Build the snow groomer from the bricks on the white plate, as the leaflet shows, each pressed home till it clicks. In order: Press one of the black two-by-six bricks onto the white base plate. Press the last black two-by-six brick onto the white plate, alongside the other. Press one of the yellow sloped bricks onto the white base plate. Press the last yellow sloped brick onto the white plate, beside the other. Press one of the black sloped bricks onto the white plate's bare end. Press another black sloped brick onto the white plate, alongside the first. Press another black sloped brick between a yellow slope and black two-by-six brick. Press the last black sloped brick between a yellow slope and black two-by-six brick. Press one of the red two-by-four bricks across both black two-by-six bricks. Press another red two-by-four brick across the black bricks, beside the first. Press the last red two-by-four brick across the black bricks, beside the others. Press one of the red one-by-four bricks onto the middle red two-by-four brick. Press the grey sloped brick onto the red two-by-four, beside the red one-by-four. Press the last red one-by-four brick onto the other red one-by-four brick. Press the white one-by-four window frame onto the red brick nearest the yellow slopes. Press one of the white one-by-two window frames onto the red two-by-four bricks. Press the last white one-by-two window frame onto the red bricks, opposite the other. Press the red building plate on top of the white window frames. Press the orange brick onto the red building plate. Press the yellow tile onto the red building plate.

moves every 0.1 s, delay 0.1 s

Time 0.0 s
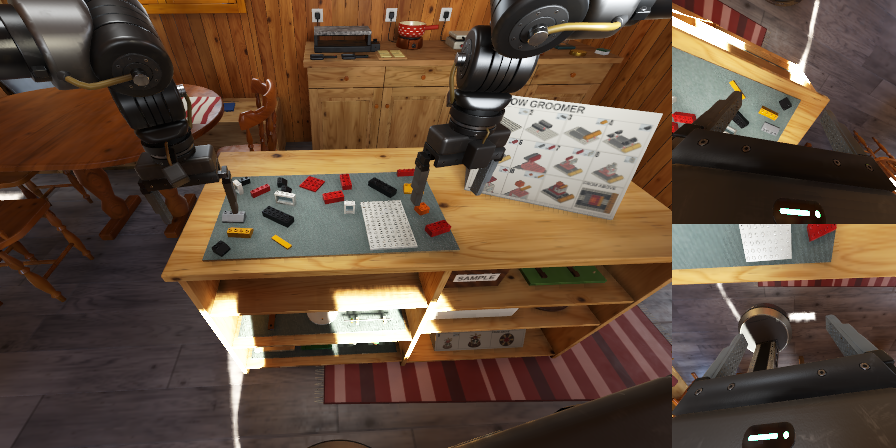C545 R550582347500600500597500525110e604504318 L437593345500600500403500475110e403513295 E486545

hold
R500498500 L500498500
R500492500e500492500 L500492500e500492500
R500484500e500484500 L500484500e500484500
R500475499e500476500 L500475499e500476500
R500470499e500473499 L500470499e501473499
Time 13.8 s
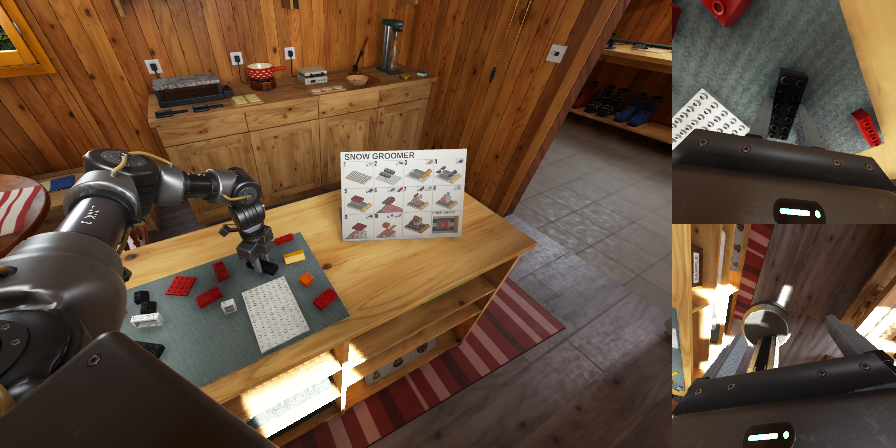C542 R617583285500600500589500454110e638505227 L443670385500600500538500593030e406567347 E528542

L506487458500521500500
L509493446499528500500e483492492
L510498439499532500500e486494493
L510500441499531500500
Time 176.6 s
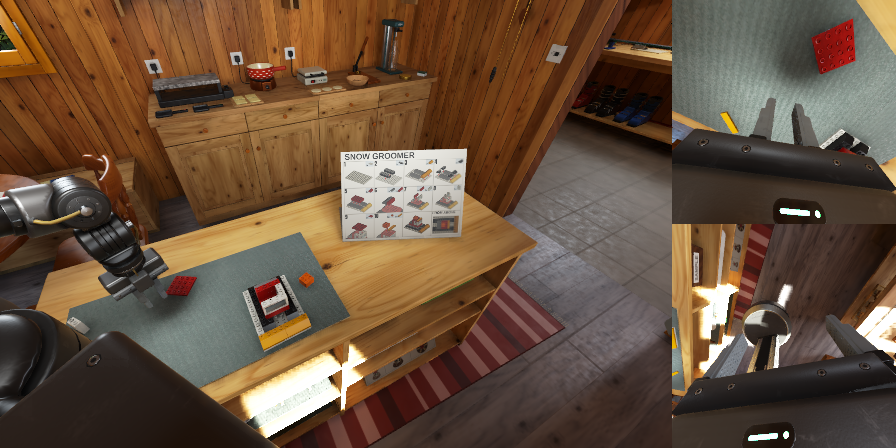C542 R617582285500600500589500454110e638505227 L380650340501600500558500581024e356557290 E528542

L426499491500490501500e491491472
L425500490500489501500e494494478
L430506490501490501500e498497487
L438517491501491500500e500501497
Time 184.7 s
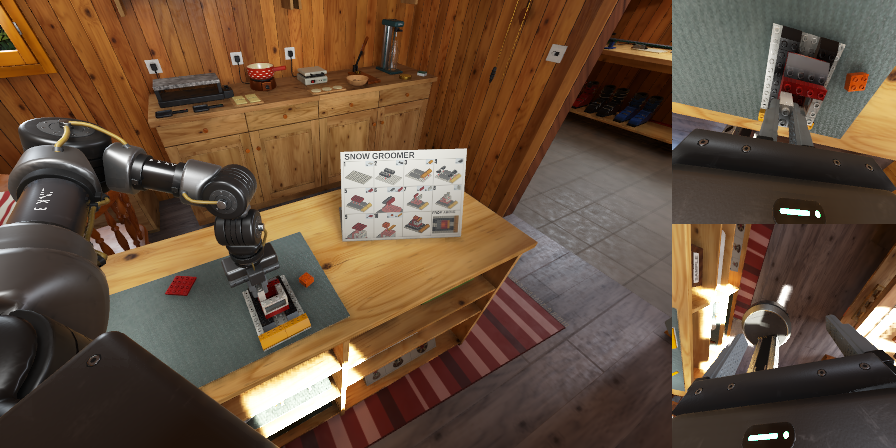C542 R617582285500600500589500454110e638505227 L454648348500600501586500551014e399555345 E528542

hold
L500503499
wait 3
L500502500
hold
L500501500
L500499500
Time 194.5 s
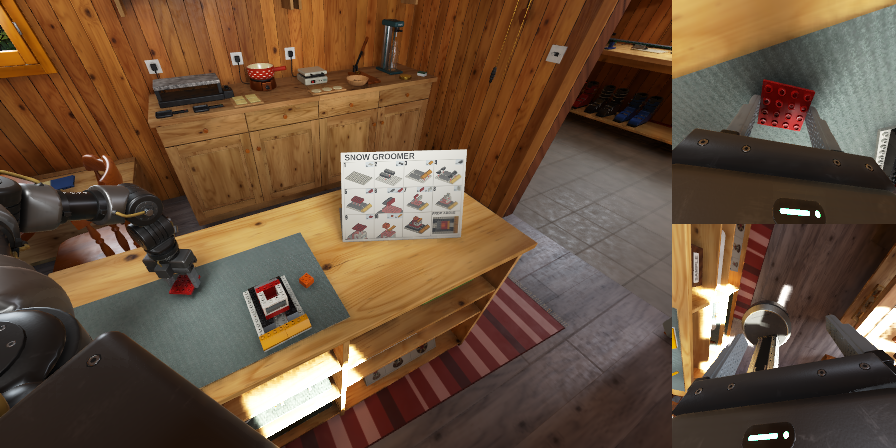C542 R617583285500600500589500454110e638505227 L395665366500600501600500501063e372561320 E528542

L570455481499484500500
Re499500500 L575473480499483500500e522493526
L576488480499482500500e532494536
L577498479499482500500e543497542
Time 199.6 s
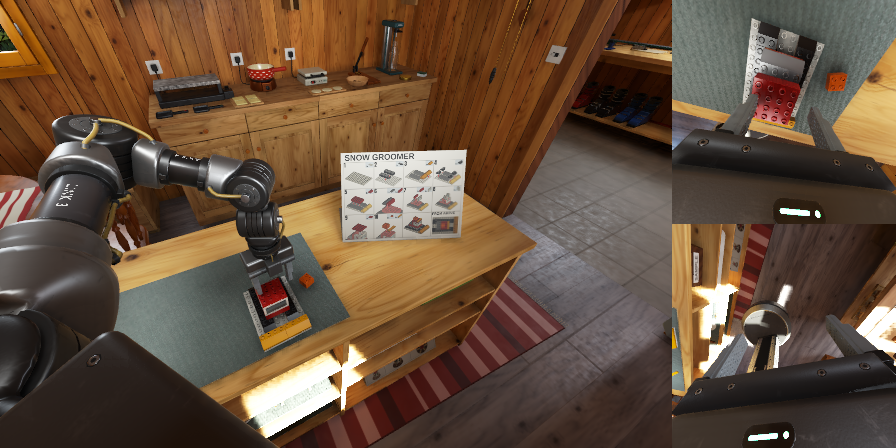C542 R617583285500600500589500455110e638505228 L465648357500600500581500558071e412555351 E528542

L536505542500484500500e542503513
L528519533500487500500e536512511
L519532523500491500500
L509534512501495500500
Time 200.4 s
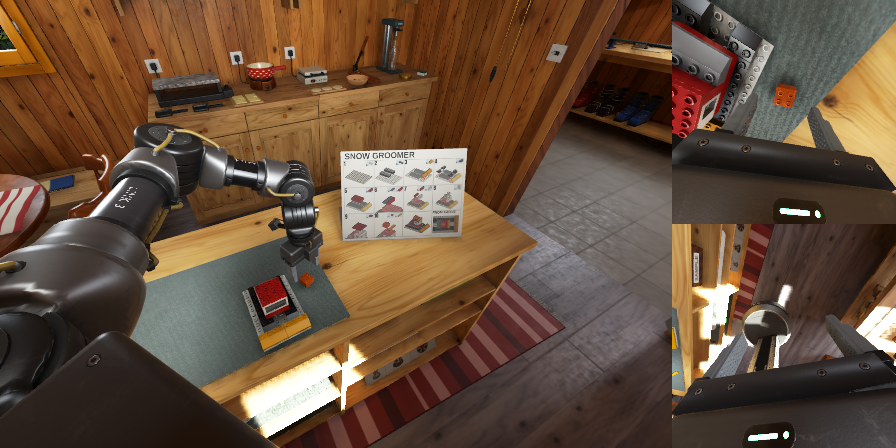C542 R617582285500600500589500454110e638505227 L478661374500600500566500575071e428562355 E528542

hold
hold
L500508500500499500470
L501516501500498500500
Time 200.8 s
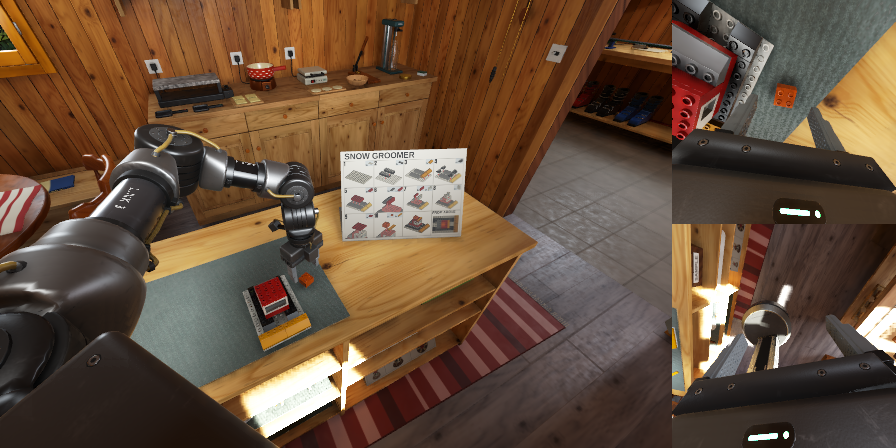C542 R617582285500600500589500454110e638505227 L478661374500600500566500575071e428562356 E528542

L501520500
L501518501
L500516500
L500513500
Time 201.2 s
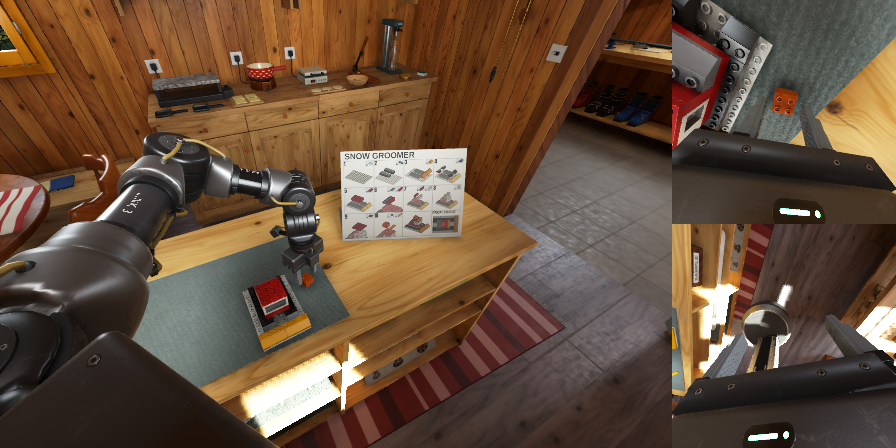C542 R617582285500600500589500454110e638505227 L478668374500600500565500576041e430567355 E528542

L500509499
hold
L500502500
hold
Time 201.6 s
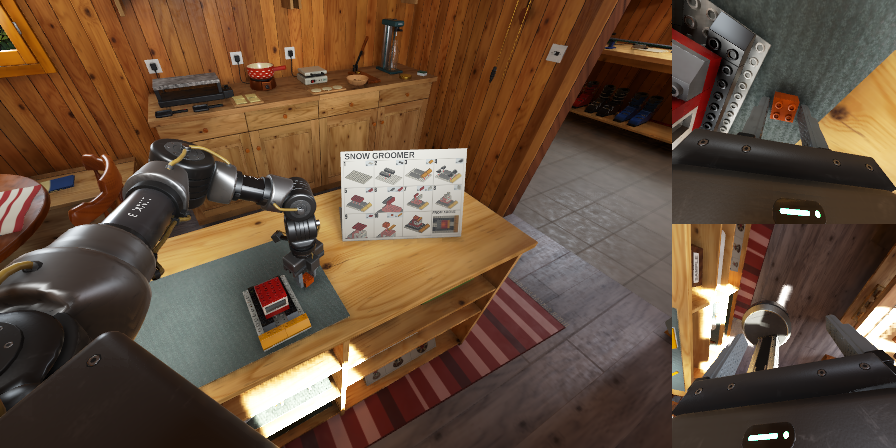C542 R617582285500600500589500454110e638505227 L478671374500600500565500576041e431569355 E528542

hold
hold
L499500500500500500479
hold
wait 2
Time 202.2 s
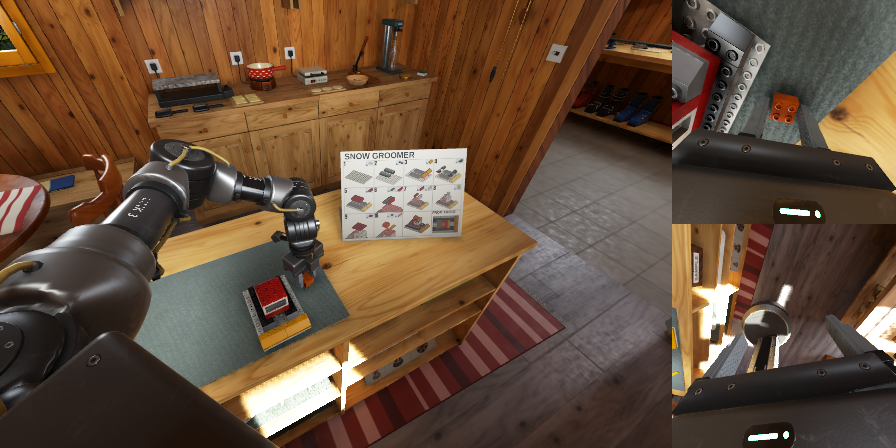C542 R617582285500600500589500454110e638505227 L478671374500600500565500576031e431569355 E528542

hold
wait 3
L500492499
L499483498
L495464494500502500500
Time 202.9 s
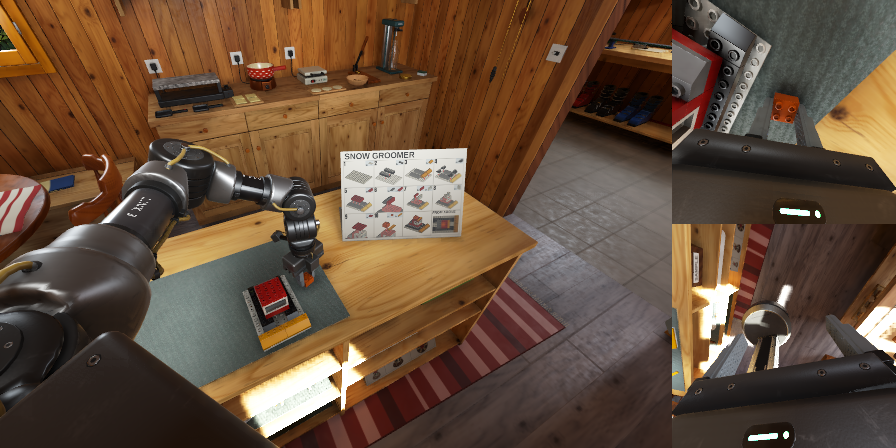C542 R617582285500600500589500454110e638505227 L478667373500600500565500576030e430567355 E528542

L488450488500506500500
L476444478500511500500
L466450468499515500500
L459467462499517500500
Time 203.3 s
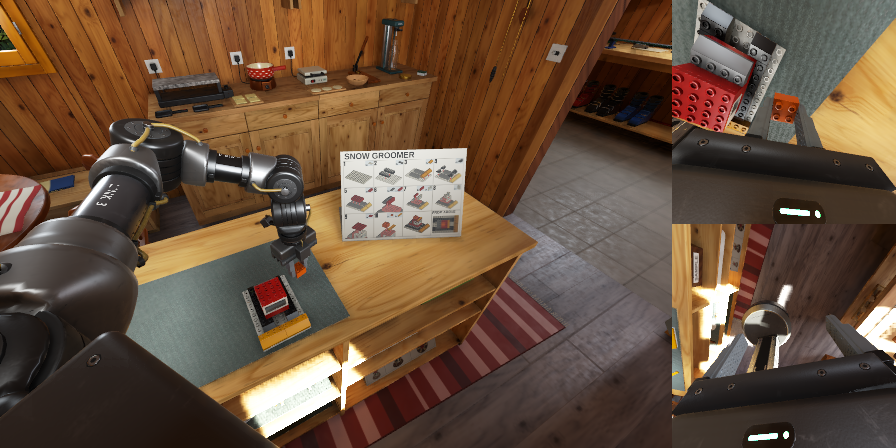C542 R617582285500600500589500454110e638505227 L470650366500600501574499568030e416556353 E528542

L460485463499518500500
L467498470499515500500
L479501480499510500500
L489502489499505501500
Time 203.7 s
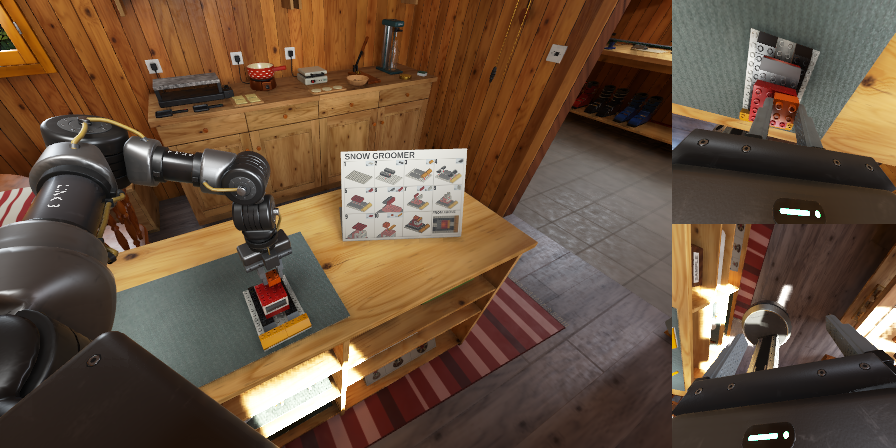C542 R617582285500600500589500454110e638505227 L458646355501600500585499552030e403555347 E528542

hold
hold
hold
hold
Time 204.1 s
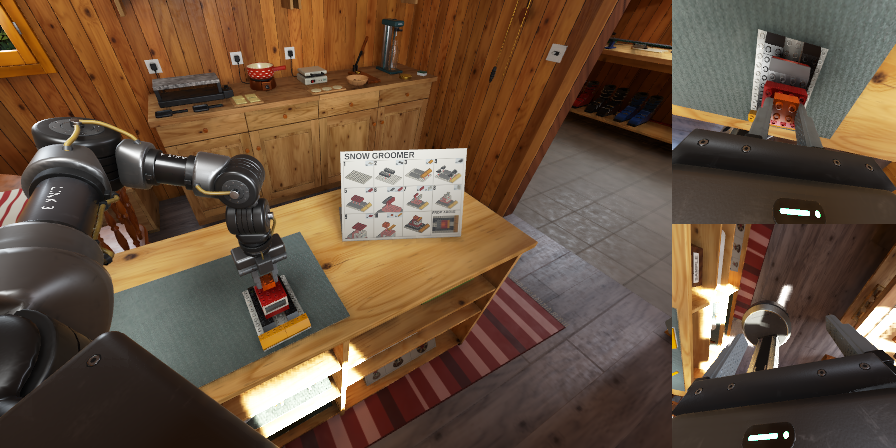C542 R617582285500600500589500454110e638505227 L457646353500600500586500551030e402555346 E528542

hold
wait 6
L500501500
L500502501
L500504501
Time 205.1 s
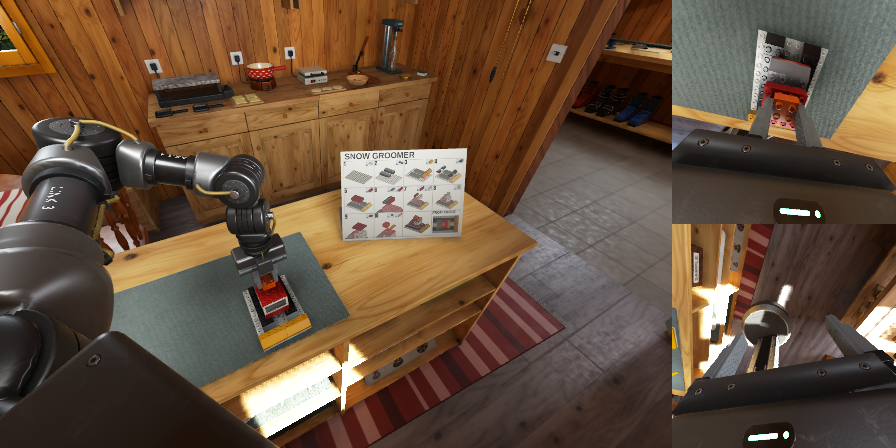C542 R617582285500600500589500454110e638505227 L457646354500600500586500551030e402555346 E528542

L500506500
L500507499
L500508499
L499510499
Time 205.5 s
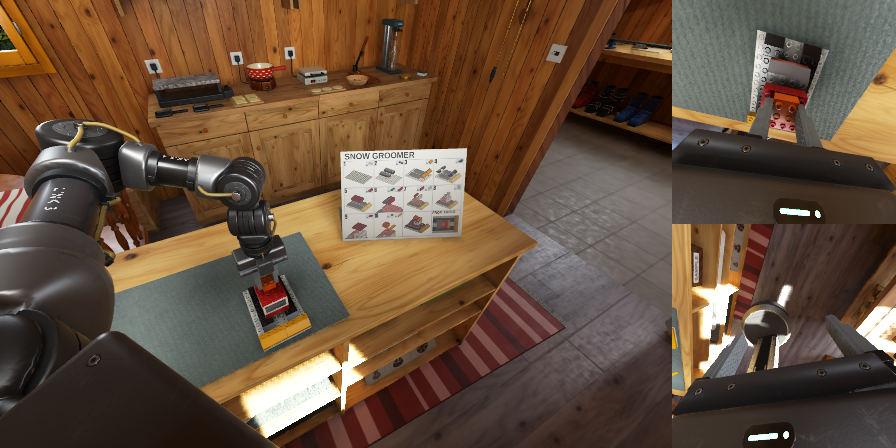C542 R617582285500600500589500454110e638505228 L457648354499600500586501551030e403556347 E528542

L499511499500500499500
L499512500
L499511500
L499508499e499499500
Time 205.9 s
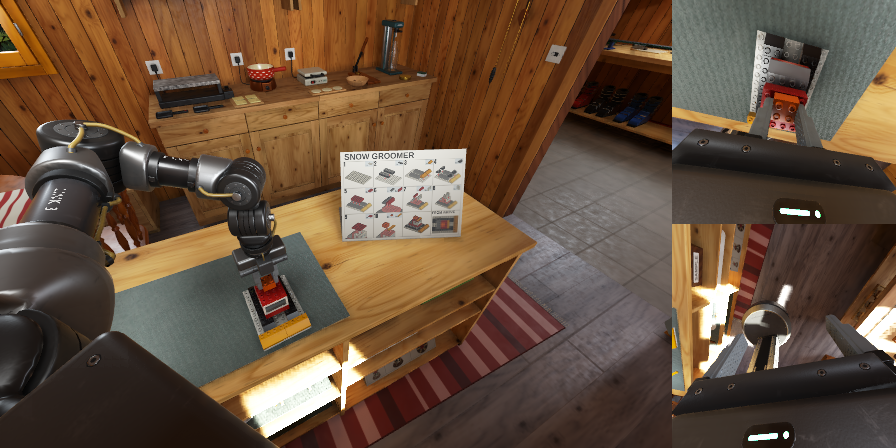C542 R617583285500600500589500454110e638505228 L457648355499600500586500551030e402556348 E528542

L499505499e500498499
hold
hold
hold
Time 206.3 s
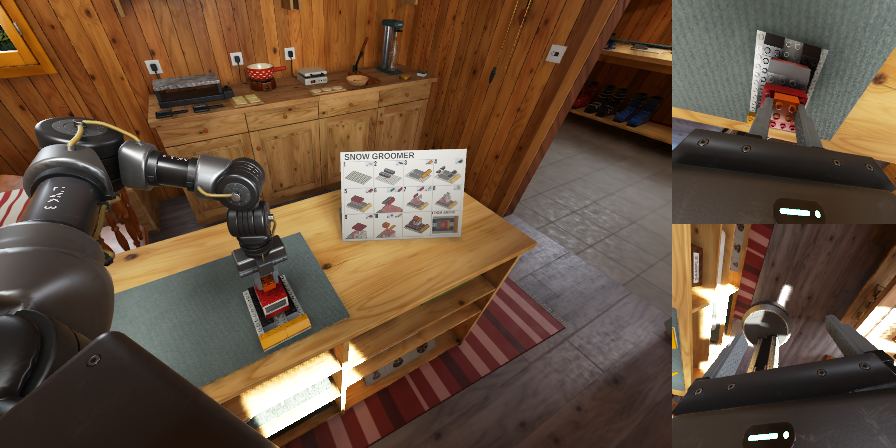C542 R617583285500600500589500454110e638505228 L457648354500600500586500551030e402555347 E528542

L500504500
L500503500
L500502500
L500501499
L500499499
L499498499
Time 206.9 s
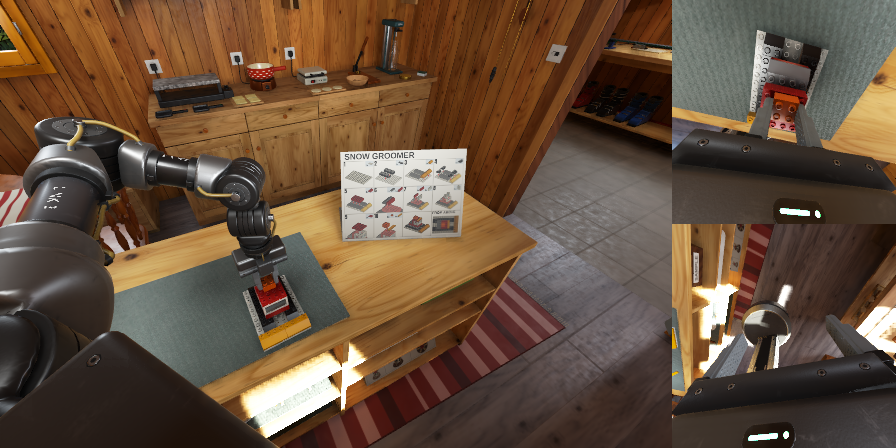C542 R617583285500600500589500454110e638505227 L457648354500600500586500551030e402555346 E528542

L499497500
hold
L500501500
L500505500
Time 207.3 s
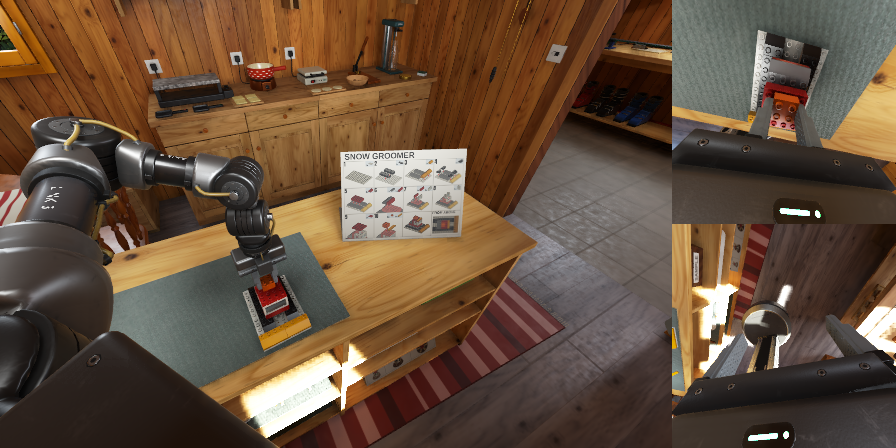C542 R617582285500600500589500454110e638505227 L457647354500600500586500551030e402555346 E528542

L500507500
L500508500
L500509500
L500509500
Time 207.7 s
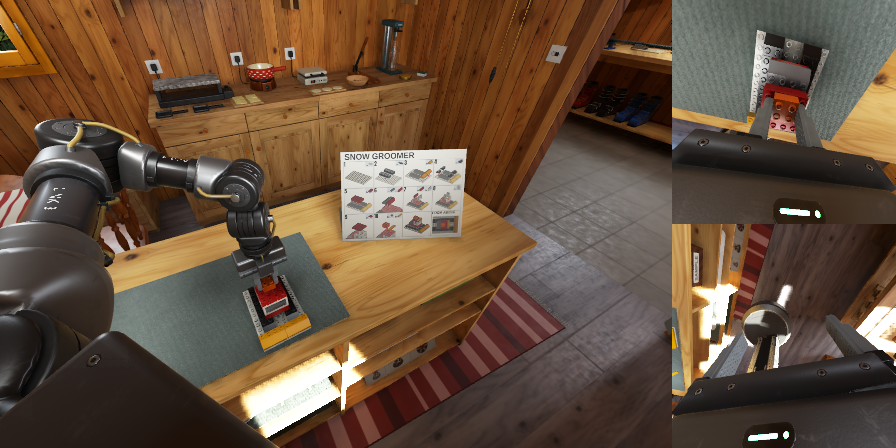C542 R617583285500600500589500454110e638505228 L457649354500600500586500551030e402556347 E528542

L500508500
L500507500
L500504500
L500501500
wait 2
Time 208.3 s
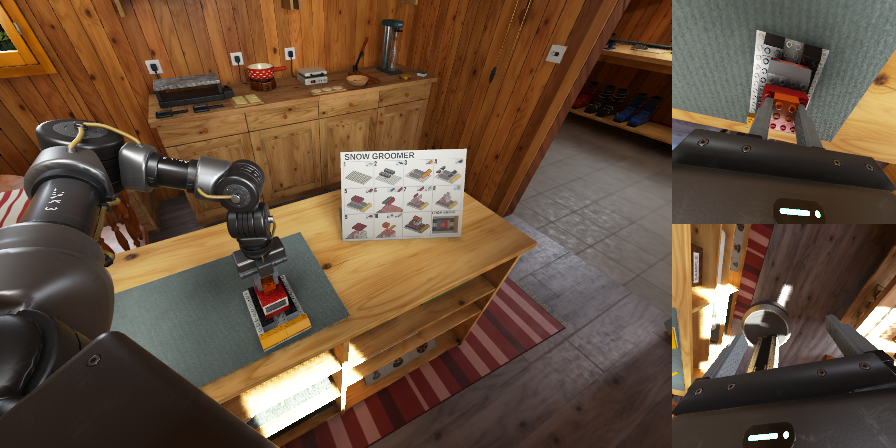C542 R617583285500600500589500454110e638505227 L457649354500600500586500551030e402556346 E528542

hold
L500501500500500500510
L500501500500500500509
hold
hold
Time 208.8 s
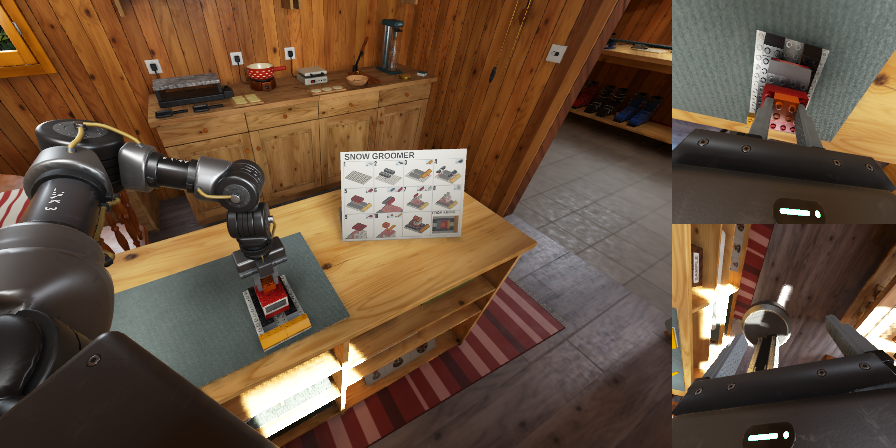C542 R617583285500600500589500454110e638505227 L457649354500600500586500551039e402556347 E528542

L500497500
L500484499
L500471499e499476498
L500475500
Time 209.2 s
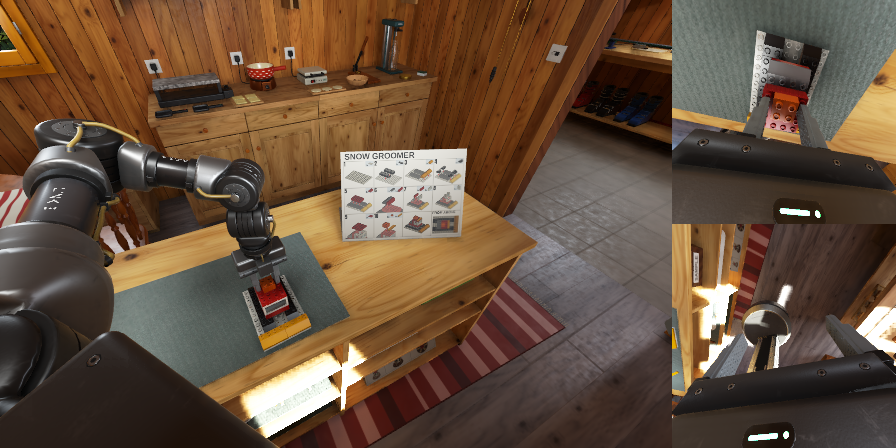C542 R617583285500600500589500454110e638505227 L457646354500600500586500551039e402553346 E528542

L500487500
hold
hold
hold
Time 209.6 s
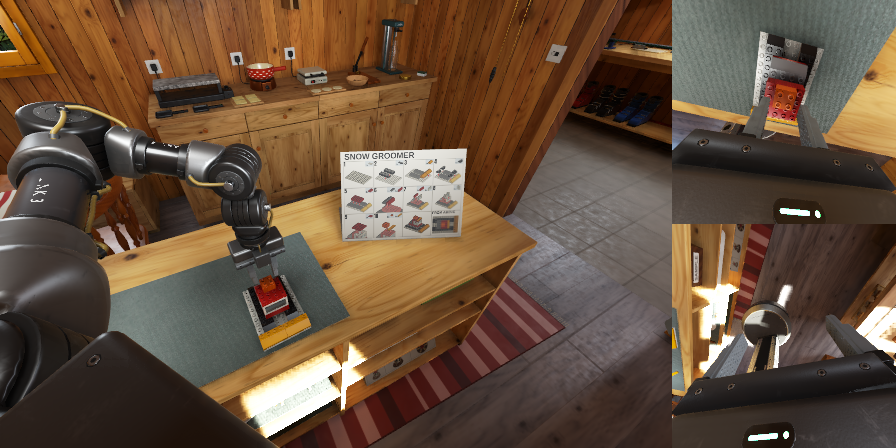C542 R617583285500600500589500454110e638505227 L457641354500600500586500551039e401549346 E528542

hold
B500500501
B500500509
B500500524
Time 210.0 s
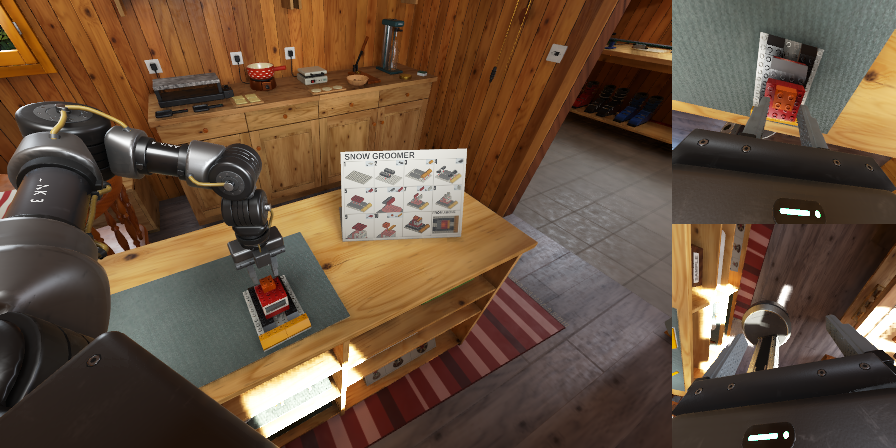C542 R617582285500600500589500454110e638505228 L457641354500600500586500551039e401549345 E528542

R499500501 L499501500 B500500542
R497499502 L497501500 B500500557
B500500566
R498499501 B500500570
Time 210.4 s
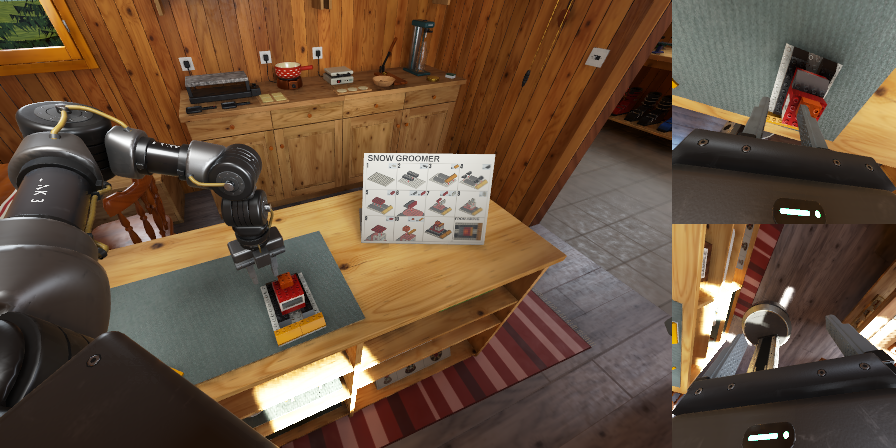C542 R617583285500600500589500455110e637505231 L457641354500600500586500551039e398549343 E528542

R500500500 B500500571
B500500566
B500500555
B500500542
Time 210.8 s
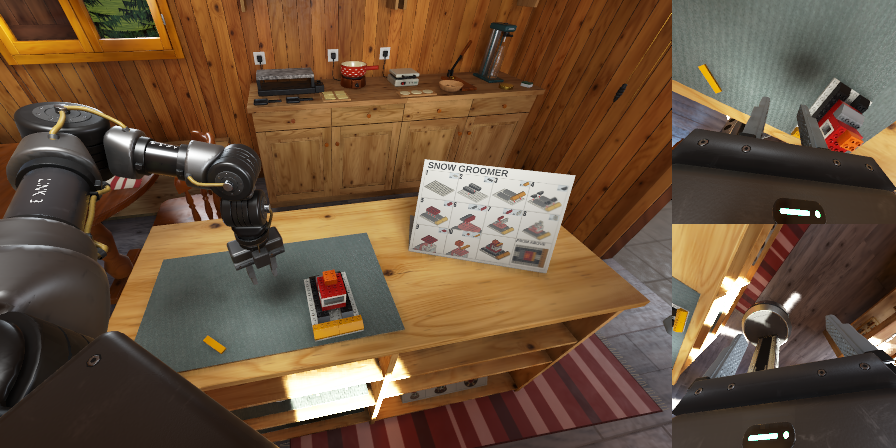C542 R617582285500600500589500454110e638505230 L457641354500600500586500551039e399549344 E528542

R501500499 B500500525
hold
R502500497 L503499500
hold
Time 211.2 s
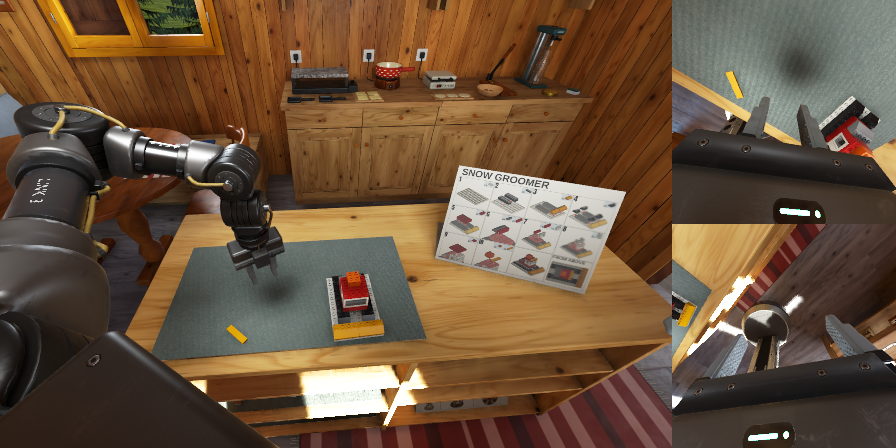C542 R617582285500600500589500454110e638505227 L457641354500600500586500551039e401549346 E528542

R501500499 L501500500
hold
hold
hold
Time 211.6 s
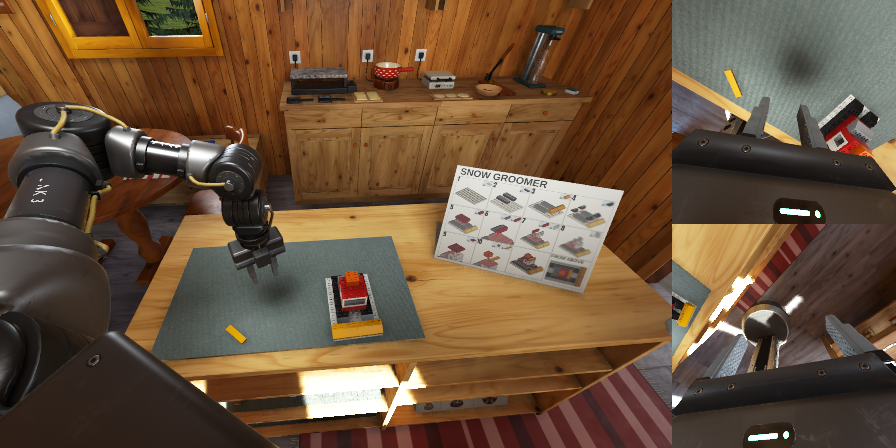C542 R617582285500600500589500454110e638505227 L457641354500600500586500551039e402549346 E528542

hold
hold
L496503496500506500534
L491508491500514500500
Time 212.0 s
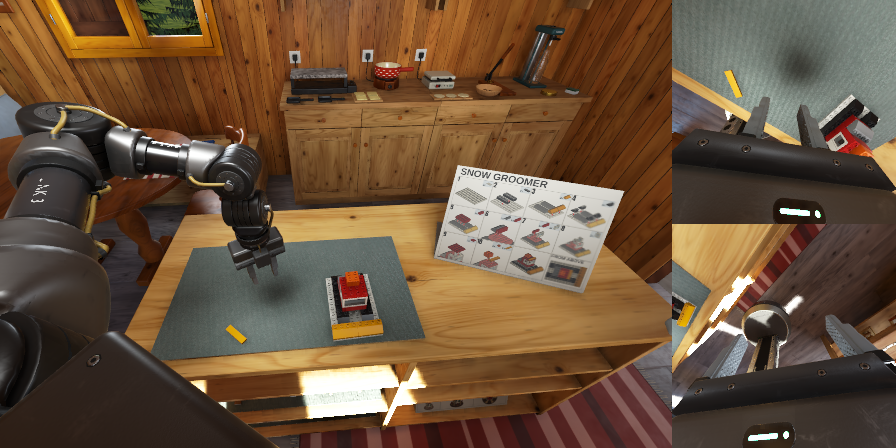C542 R617582285500600500589500454110e638505227 L457641353500600500587500549042e401550346 E528542

L483516483500526500500
L478523477500536500500
L471528470500546500500
L468530467500552500500
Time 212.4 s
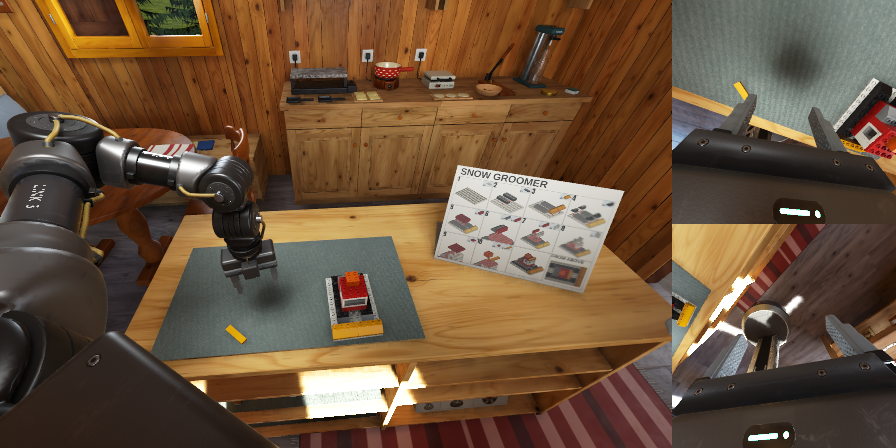C542 R617582285500600500589500454110e638505227 L451648347500600500599500516073e394555342 E528542

L468529467500551500500e473514481
L472527471500546500500
L479521478500534500500
L486514486500523500500
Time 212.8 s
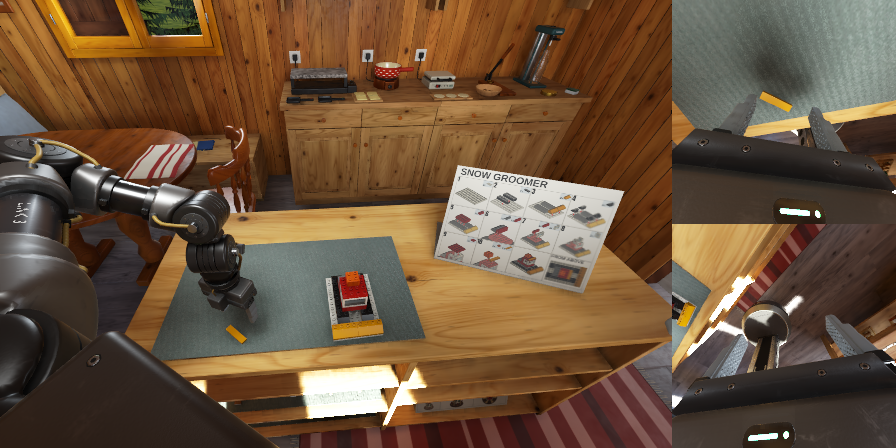C542 R617582285500600500589500454110e638505227 L439658335500600500589500454073e386560335 E528542

L493506493500512500500
hold
hold
hold
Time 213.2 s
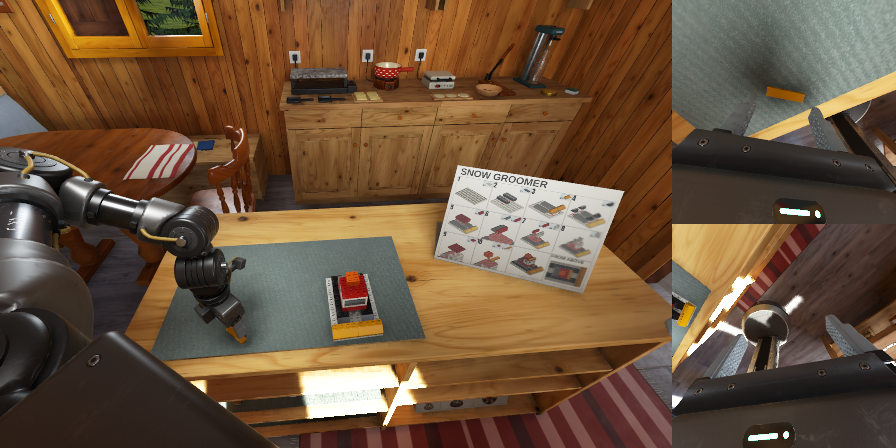C542 R617582285500600500589500454110e638505227 L437661332500600500581500441073e384561334 E528542

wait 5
L502509499500501500500
L503518499500502500500
L502523499
L500521500
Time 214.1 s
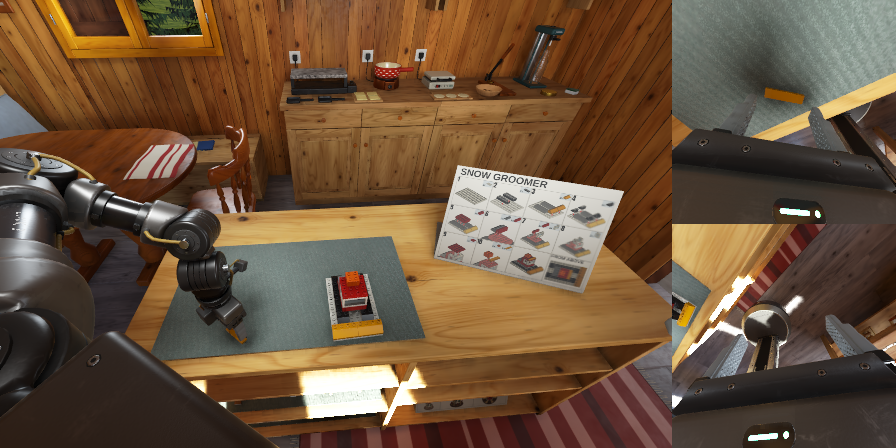C542 R617582285500600500589500454110e638505227 L437665332500600500580500440073e386564335 E528542

L500517500
L500514500
L500509500
L500505500
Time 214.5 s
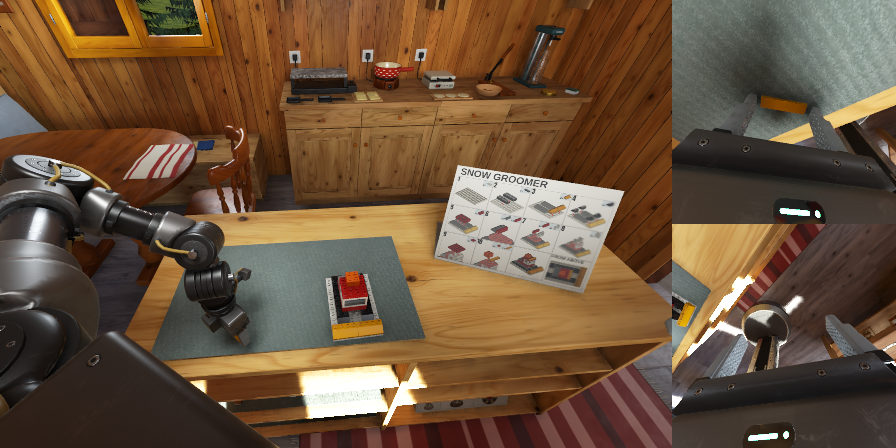C542 R617582285500600500589500454110e638505227 L437672332500600500580500440073e387567336 E528542

L500502500
hold
hold
hold
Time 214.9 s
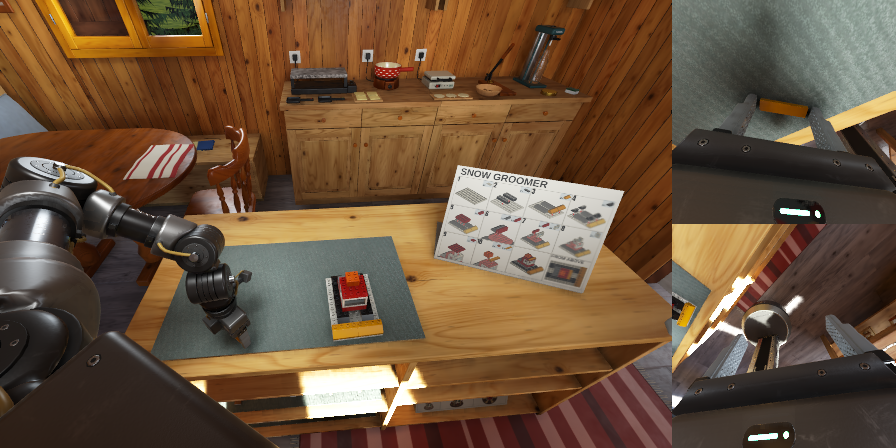C542 R617582285500600500589500454110e638505227 L437673332500600500580500440073e387567336 E528542

L500500500500500500479
hold
hold
hold
hold
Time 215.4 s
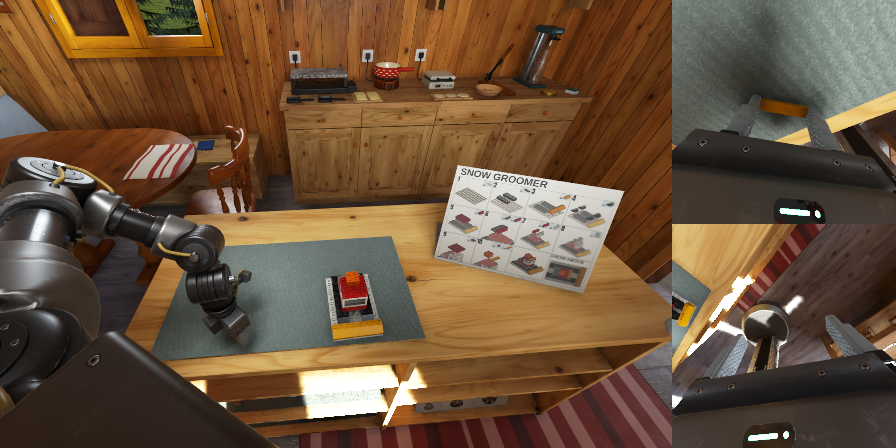C542 R617582285500600500589500454110e638505227 L437673332500600500580500440063e387567336 E528542

hold
L508493501500498500500
L519483504500494500500
L536464508500490500500e529484522
L550449510499486500500e542471530
L564440514500481500500
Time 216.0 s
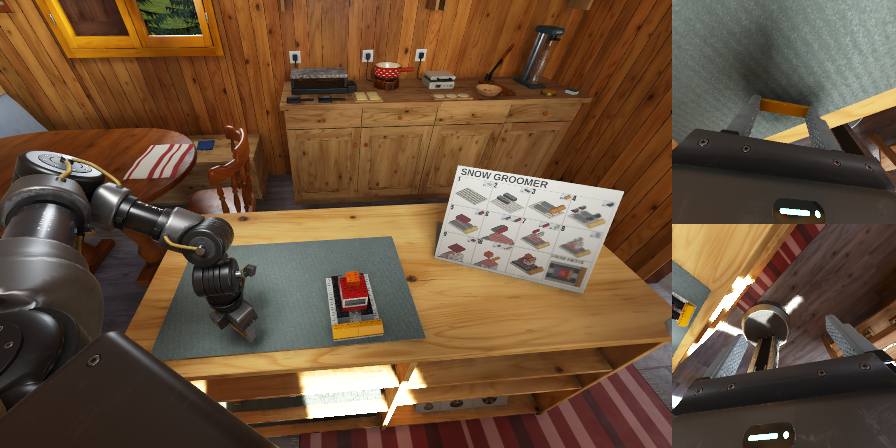C542 R617582285500600500589500454110e638505227 L446664334501600500585500447063e397561343 E528542

L573442515500478501500
L578458516500476501500
L579476516499476501500
L580491517499476500500e580490516
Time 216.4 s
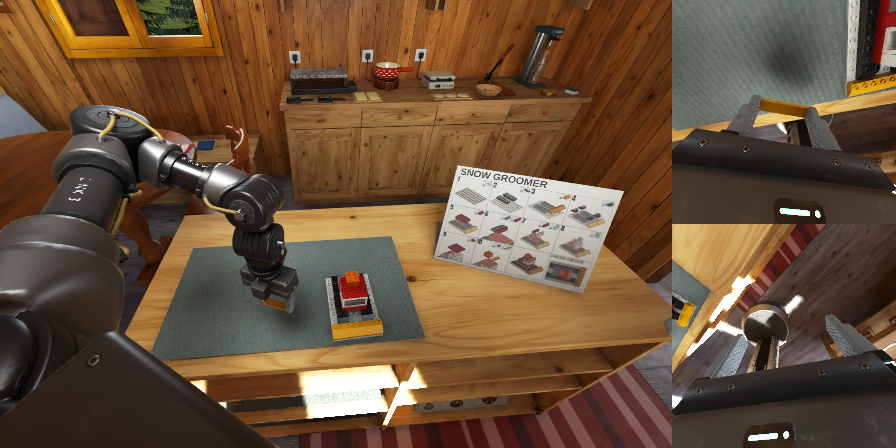C542 R617583285500600500589500454110e638505228 L473645340500600500596500474063e424550355 E528542

L579497517500477499500
L570499515501479499500
L561500512501482499500
L545500509500486500500
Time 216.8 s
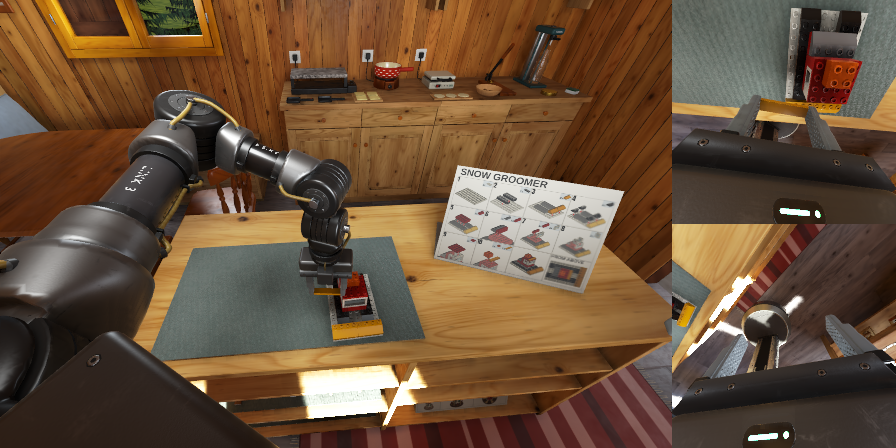C542 R617583285500600500589500454110e638505227 L504644347500600500600500506063e450550357 E528542

L530500506500491500500
L515500503
L505500501501498499500
hold
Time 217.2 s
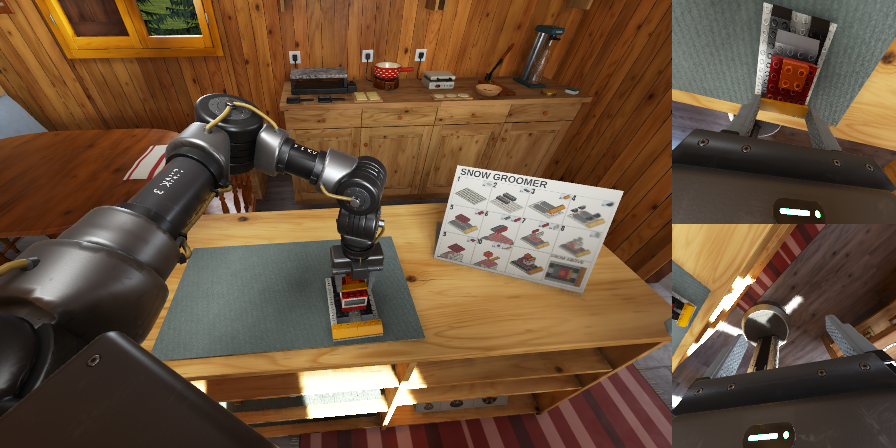C542 R617583285500600500589500454110e638505227 L512644349499600500599501514063e457551357 E528542

hold
L500500500
hold
hold
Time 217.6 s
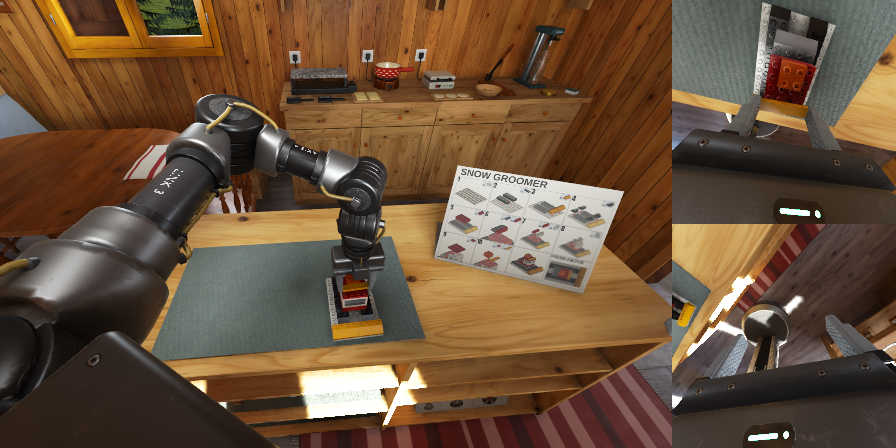C542 R617583285500600500589500454110e638505227 L512644349500600500599500515063e457551357 E528542

hold
hold
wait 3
L500505500500502500500
L500511499500503500500
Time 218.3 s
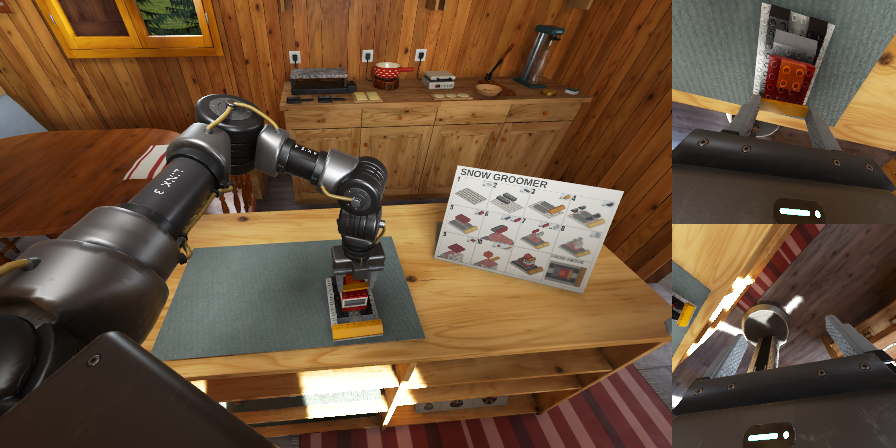C542 R617583285500600500589500454110e638505227 L512645349500600500599500513063e457551357 E528542

L500514499
L500512500
L500508500
L500507500
